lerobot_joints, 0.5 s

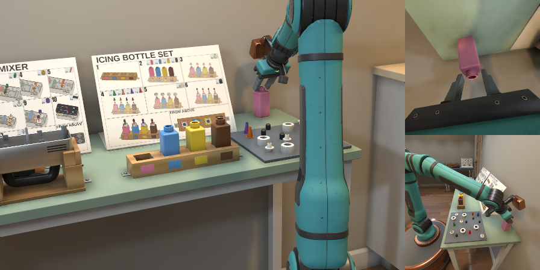R joints 45 6 103 31 39 -50, 652 -494 109, 62 -16 -77, 25 97 0, 40. Camera -494 848 506, 70 -64 -31, -68 -73 -4
{"j1.pos": 45.3, "j2.pos": 6.2, "j3.pos": 103.5, "j4.pos": 31.4, "j5.pos": 38.9, "j6.pos": -49.9, "grip.pos": 37}

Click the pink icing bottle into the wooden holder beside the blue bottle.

{"j1.pos": 45.3, "j2.pos": 6.3, "j3.pos": 103.7, "j4.pos": 32.2, "j5.pos": 38.5, "j6.pos": -50.5, "grip.pos": 0}
